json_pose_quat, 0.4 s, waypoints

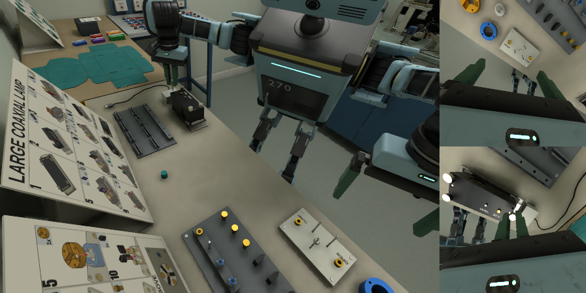R 388 -365 968, 0 -1 -100, 32 -95 1, 13. L 617 273 1049, 0 0 -100, 0 -100 0, 110. Base. Camera 912 133 1349, -63 -34 -70, -52 85 6
{"right": {"position": [0.388, -0.365, 0.968], "rotation": [0.005, 0.987, 0.163, 0.000], "gripper": 0.013}, "left": {"position": [0.617, 0.273, 1.049], "rotation": [0.002, -1.000, -0.001, -0.001], "gripper": 0.110}, "base": [0.000, 0.000, 0.000]}

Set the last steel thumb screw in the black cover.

{"right": {"position": [0.389, -0.365, 0.965], "rotation": [0.000, 0.971, 0.238, 0.002], "gripper": 0.000}}
